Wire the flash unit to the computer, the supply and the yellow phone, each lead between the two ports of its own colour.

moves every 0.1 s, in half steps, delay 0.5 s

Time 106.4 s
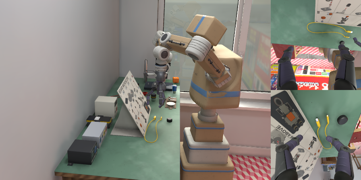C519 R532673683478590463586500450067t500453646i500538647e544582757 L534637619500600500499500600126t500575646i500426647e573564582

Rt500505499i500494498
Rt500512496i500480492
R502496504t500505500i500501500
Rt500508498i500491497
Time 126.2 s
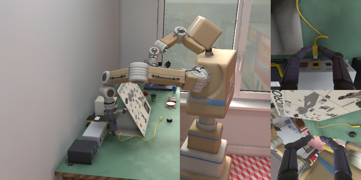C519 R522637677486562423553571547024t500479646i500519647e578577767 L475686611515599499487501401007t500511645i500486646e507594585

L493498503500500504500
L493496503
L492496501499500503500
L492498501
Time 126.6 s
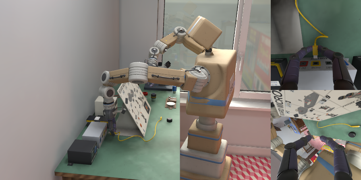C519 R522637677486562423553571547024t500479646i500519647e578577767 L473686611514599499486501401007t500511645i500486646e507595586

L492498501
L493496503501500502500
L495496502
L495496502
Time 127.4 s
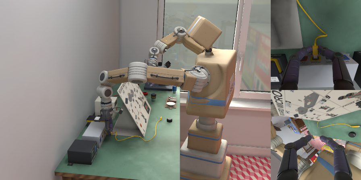C519 R522637677486562423553571547024t500479646i500519647e578577767 L468686612511599499486500401007t500511645i500486646e506595589

L490496502
L488496503
L486496504
L485494505
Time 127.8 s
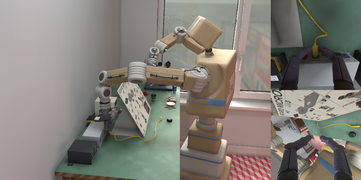C519 R523637677486562423553571547024t500479646i500519647e578577767 L467687612511599499486500401007t500511645i500486646e506596591

L485494505t500467477i500547464
L490496502
L490496502
hold
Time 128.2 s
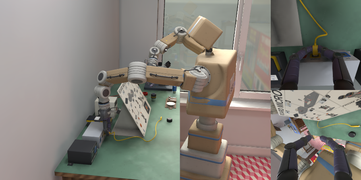C519 R523637677486562423553571547024t500479646i500519647e577577766 L466687612512599499486500401007t500511645i500486646e505597594

hold
L492496501
L496496502
L501496502
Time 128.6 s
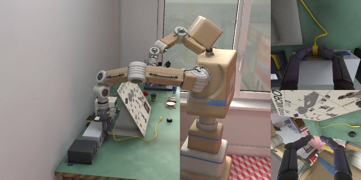C519 R523637677486562423553571547024t500479646i500519647e577577766 L465687613512599499486500401007t500510645i500486646e505597596

L503496501
L503496501
L503496501
L504496500
hold
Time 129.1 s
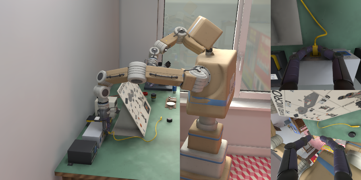C519 R523637677486562423553571547024t500479646i500519647e577577766 L465687613512599499486500401007t500510645i500486646e505597595

L506496499
hold
L509496500
L504496500
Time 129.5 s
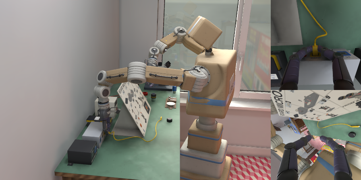C519 R522637677486562423553571547024t500479646i500519647e577577766 L465686613511599499486500401007t500510645i500486646e505596593

hold
hold
hold
hold
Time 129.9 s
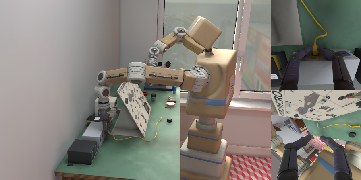C519 R522637677486562423553571547024t500479646i500519647e578577767 L465686613511599499486500401007t500510645i500486646e505596592

hold
Lt500479489i500532482
Lt500496498i500506498
Lt500502500i500499500
Lt500504500i500497500
Lt500507500i500495500
Lt500508500i500494500
Lt500506501
Li500498500
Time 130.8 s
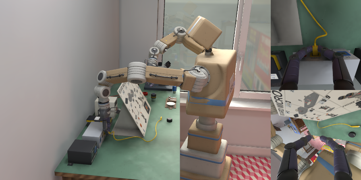C519 R522637677486562423553571547024t500479646i500519647e578577767 L465686613511599499486500401008t500511645i500486646e505596593

L503494501
L503488501i500501500
L504478500
L507464501
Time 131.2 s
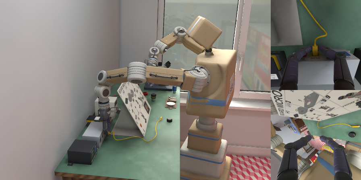C519 R523637677486562423553571547024t500479646i500519647e578577767 L465686612511599499486500401020t500518645i500481646e505596593

L508456499
L517458495500502500500
L526460484500508500500
L532462468503516501500
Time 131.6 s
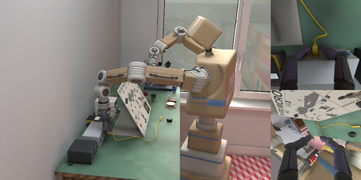C519 R522637677486562423553571547024t500479646i500519647e578577767 L465686612511599499486500401025t500521646i500479646e505596593

L533466451506524504500
L536476432510536502500
L536484419512544501500
L531484412512548503500
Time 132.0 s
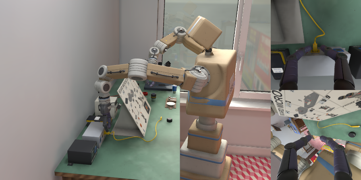C519 R523637677486562423553571547024t500479646i500519647e578577767 L466679612510599499486500401025t500521646i500479646e507591590

L526480414512548503500
L518480427509542500500
L513484444506534499500
L510488463504522500500e509492492
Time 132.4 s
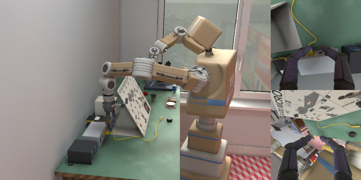C519 R523637677486562423553571547024t500479646i500519647e578577767 L473672602508600501469504405025t500521646i500479646e512587575

L506492480502514499500
L505494491
hold
hold
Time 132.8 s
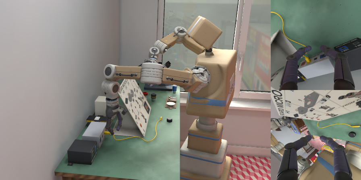C519 R523637677486562423553571547024t500479646i500519647e578577767 L477670586508599508442511419025t500521646i500479646e521587560

hold
B501498492
B503493477
B505487459
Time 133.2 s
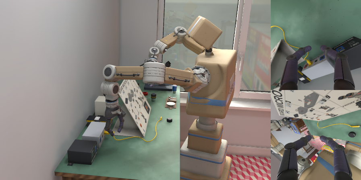C519 R523637677486562423553571547024t500479646i500519647e578577767 L479668579509599510430513430025t500521646i500479646e523586558

B506483445
B507481437
B507482438
B506484445
B505487459
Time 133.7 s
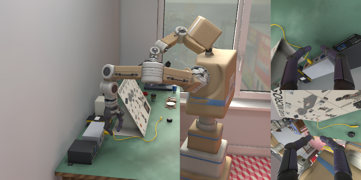C519 R523637680484562423554571546024t500479646i500519647e581577769 L476668583510599509428514432025t500521646i500479646e520586562

B503493478
hold
hold
hold
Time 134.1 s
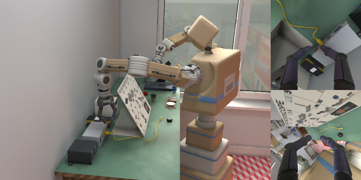C519 R527637702472562426560571537024t500479646i500519647e600577781 L467668612511599507419513443025t500521646i500479646e505586587

hold
hold
hold
hold
